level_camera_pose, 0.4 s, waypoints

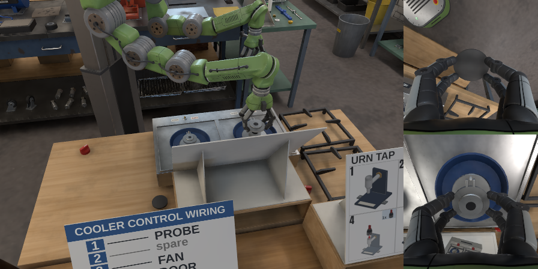R 204 732 880, 0 100 0, 98 0 18, 57, tips 19 -36 146, 18 37 146, -18 36 146, -18 -36 146. L 246 717 1354, 0 100 -1, 78 0 63, 49, tips 19 32 146, 18 -33 147, -18 -32 147, -18 35 146. Base. Camera 880, 0 66 75, 100 1 0
R551683470500600500598500518057t500500500i500500500m500500500r500500500 L562679589500600499578500563049t500500500i500500500m500500500r500500500 B500500500

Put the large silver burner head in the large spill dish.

R551684470500600500598500518042t500517496i502474494m502475494r502525494 L562679589500600499578500563034t499484496i500526493m500525493r500474493
